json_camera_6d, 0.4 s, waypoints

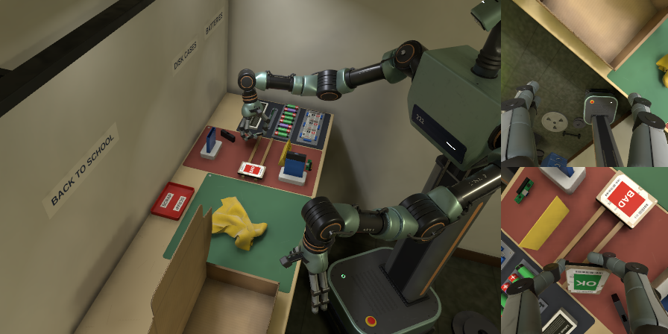R 26 -132 1634, 18 86 47, -88 35 -32, 46, tips 0 -34 145, 12 12 141, -12 45 147. L 137 279 983, -5 74 67, -35 -65 68, 126, tips 0 75 145, 12 -74 147, -12 -74 147. Base. Camera 1090, 6 -74 -67
{"right": {"position": [0.026, -0.132, 1.634], "rotation": [0.442, 0.359, -0.822, -0.880, 0.352, -0.319], "gripper": 0.046, "thumb": [0.000, -0.034, 0.145], "index": [0.012, 0.012, 0.141], "middle": [-0.012, 0.045, 0.147]}, "left": {"position": [0.137, 0.279, 0.983], "rotation": [-0.934, 0.201, -0.295, -0.353, -0.646, 0.677], "gripper": 0.126, "thumb": [0.000, 0.075, 0.145], "index": [0.012, -0.074, 0.147], "middle": [-0.012, -0.074, 0.147]}, "base": [0.000, 0.000, 0.000]}

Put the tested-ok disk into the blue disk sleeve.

{"right": {"position": [0.026, -0.136, 1.631], "rotation": [0.441, 0.359, -0.823, -0.880, 0.353, -0.318], "gripper": 0.031, "thumb": [0.000, -0.008, 0.137], "index": [0.012, 0.012, 0.141], "middle": [-0.012, 0.007, 0.139]}, "left": {"position": [0.137, 0.279, 0.983], "rotation": [-0.934, 0.200, -0.296, -0.353, -0.646, 0.677], "gripper": 0.126, "thumb": [0.000, 0.075, 0.145], "index": [0.012, -0.074, 0.147], "middle": [-0.012, -0.074, 0.147]}, "base": [0.000, 0.000, 0.000]}
